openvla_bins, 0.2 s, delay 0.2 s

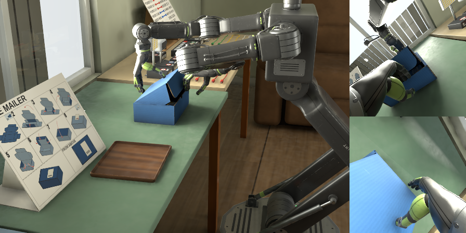R -91 -137 2018, 64 73 26, -77 58 27, 96, tips 15 -9 122, 21 106 124, 4 106 125, -13 107 121, -28 103 103. L 77 -112 1983, -36 82 44, 89 44 -10, 30, tips 15 -24 124, 21 -69 125, 4 -69 125, -12 -70 122, -27 -72 109. Base. Camera 727, -1 -93 -37

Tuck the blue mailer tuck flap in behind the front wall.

129 129 128 128 126 132 255 128 128 128 128 128 128 128 128 128 128 128 128 128 128 128 123 128 129 128 127 130 84 128 128 128 128 128 128 128 128 128 128 128 128 128 128 128 128 128 128
